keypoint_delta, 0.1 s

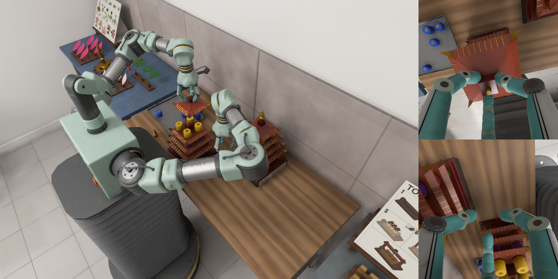R 14 870 767, 0 100 0, -99 0 10, 41, tips 0 -29 146, 25 14 147, -25 14 147. L -130 777 979, 1 100 1, 81 0 -59, 25, tips 0 19 146, 19 -11 147, -18 -10 146. Base. Camera 1118, -4 73 68, 100 6 0

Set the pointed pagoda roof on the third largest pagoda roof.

R500500500496500500504500499t500500500i500500500m500500500 L477530473487500507511500490t500486493i480512488m517507491 B500500500
